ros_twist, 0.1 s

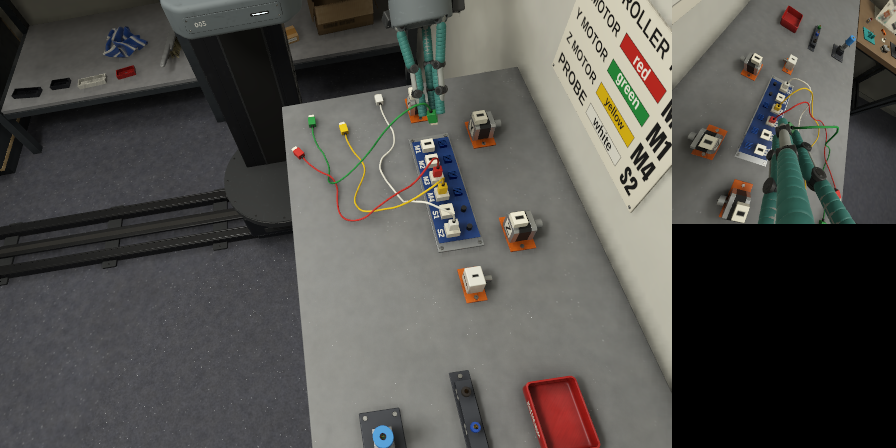R 504 399 158, 65 2 -76, 72 -35 60, 19. Camera 1068 222 774, -51 -3 -86, 13 99 -11

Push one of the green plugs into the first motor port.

twist: {linear: {x: -0.108, y: 0.058, z: -0.120}, angular: {x: -0.51, y: 0.01, z: 0.59}}
gripper: {position: 0.007}
